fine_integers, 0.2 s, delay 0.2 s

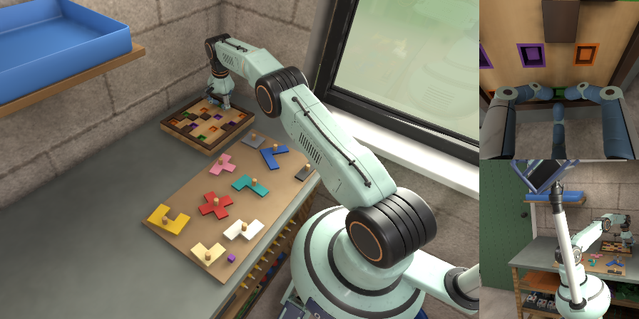R -440 -635 37, -19 -7 -98, -55 -82 16, 20, tips 0 -18 132, 16 9 133, -16 8 132. Base. Camera 430 -88 737, -64 -33 -69, -51 86 7
-43975,-63494,3685,28726,-8967,-2526,2022,0,-1838,13238,1574,866,13274,-1590,841,13239,0,0,0

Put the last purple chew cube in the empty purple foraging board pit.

-39510,-60238,5306,28459,-10099,-2225,2608,0,-2131,13240,1866,1061,13273,-1786,1022,13241,21,19,-2
